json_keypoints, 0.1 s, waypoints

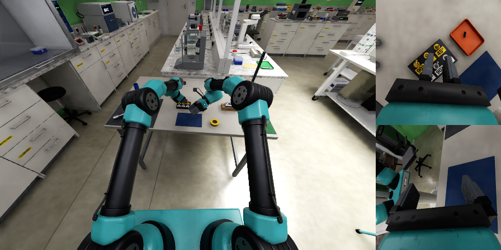R 686 -36 949, -36 83 -43, 87 13 -48, 94. L 863 16 904, 37 -53 -76, -83 -56 -1, 23. Camera 49 -1 1500, 68 -1 -74, -2 -100 0
{"right": {"points": [728.9, -136.2, 1000.0, 636.4, -44.0, 976.0, 735.4, -28.9, 922.0]}, "left": {"points": [818.7, 80.1, 996.0, 845.3, 4.4, 904.2, 880.8, 28.5, 904.7]}}

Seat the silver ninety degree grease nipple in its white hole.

{"right": {"points": [729.2, -136.3, 999.3, 636.4, -44.4, 975.4, 735.3, -29.0, 921.2]}, "left": {"points": [813.7, 90.3, 1014.3, 825.5, 5.0, 922.2, 889.7, 48.5, 922.8]}}
